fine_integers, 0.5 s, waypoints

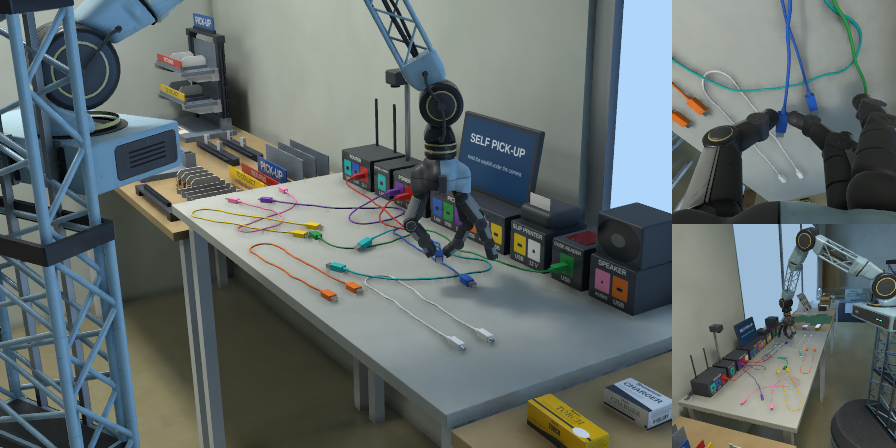R 527 -435 78, -5 -3 -100, 52 -85 -1, 10, tips 0 -19 175, 30 97 175, 0 14 177, -30 95 176. Base. Camera -932 -1194 705, 78 53 -33, 55 -83 -4
52676,-43519,7823,30114,8523,-934,983,0,-1909,17491,3034,9714,17501,0,1404,17711,-3034,9515,17637,0,0,0

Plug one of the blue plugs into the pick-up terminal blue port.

57238,-38492,14583,27071,15290,-811,0,0,-151,16744,3034,9556,17589,0,-1289,16363,-3034,9494,17652,0,0,0
